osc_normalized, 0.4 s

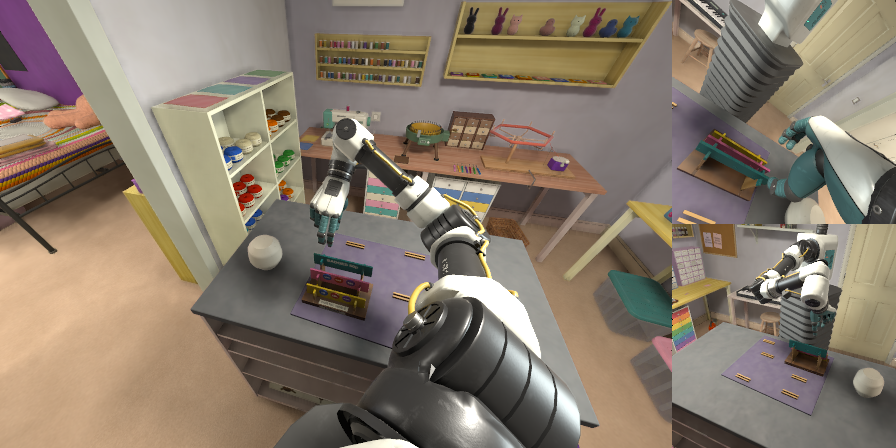R 349 -400 223, 3 12 -99, -36 93 10, 52, tips 15 14 124, 24 80 126, 6 80 125, -10 40 66, -22 39 60. Base. Head -49 41. Camera 40 -56 655, 49 -57 -66, -76 -65 0

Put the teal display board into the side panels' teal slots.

done
